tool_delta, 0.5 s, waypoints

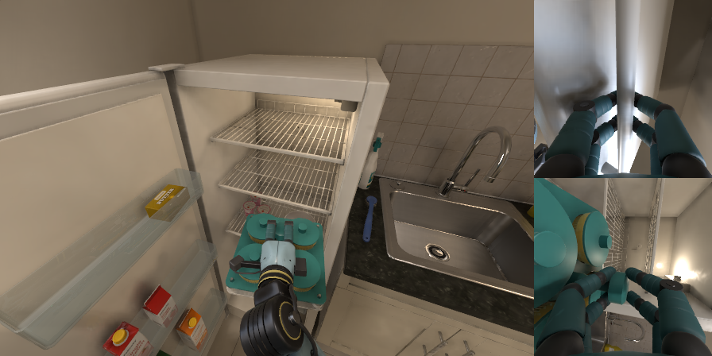R 34 379 331, 12 20 97, -2 -98 20, 11, tips 19 -16 131, 19 11 130, -19 11 129, -19 -19 132. L -496 482 156, 75 0 66, -66 0 75, 0, tips 19 6 130, 19 -3 131, -19 -2 130, -19 7 129. Base. Head 0 34. Camera 1112, 0 57 82, 100 0 0

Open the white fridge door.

R500503497500500500489t499529485i500465475m500466476r500542473 L500495498501499501501t500475484i500537469m500535470r500467475 B508499505
